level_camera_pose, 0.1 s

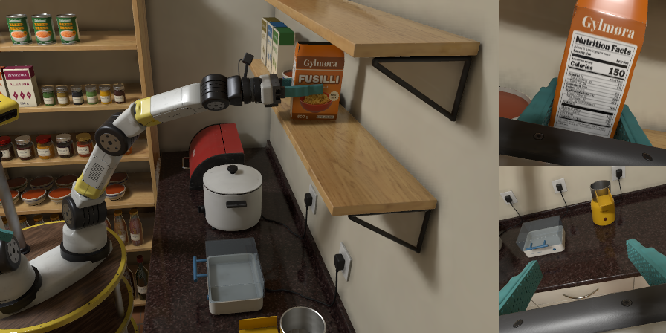R -535 585 690, 88 45 16, 18 -1 -98, 110. L 176 308 1032, 100 -8 2, 2 0 -100, 56. Camera 1917, 1 47 88, 100 -2 0
R366646422588545516518499402110 L544577508600492502502500400056

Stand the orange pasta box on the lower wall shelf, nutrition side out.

R366646423588545516518499402110 L544578508600492502502500400052
